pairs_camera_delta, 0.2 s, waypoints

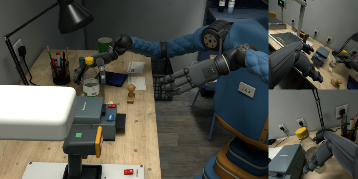R -177 -37 1084, -15 92 -36, -98 -10 14, 96, tips 16 -11 122, 28 100 125, 6 102 125, -17 100 121. L 131 -39 894, -62 18 76, 66 -39 64, 94, tips 17 9 123, 29 -101 125, 6 -102 125, -17 -101 121. Camera 673, 2 -84 -53

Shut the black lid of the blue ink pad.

R: position x=+0 y=+0 z=+0 grip=-2 thumb thumb_x=+1 thumb_y=+2 thumb_z=+1 index index_x=+0 index_y=+2 index_z=+0 ring ring_x=-1 ring_y=+3 ring_z=+0 | L: position x=+0 y=+0 z=+0 grip=+1 thumb thumb_x=+0 thumb_y=+0 thumb_z=+0 index index_x=+0 index_y=+0 index_z=+0 middle middle_x=+0 middle_y=+0 middle_z=+0 ring ring_x=+0 ring_y=+0 ring_z=+0
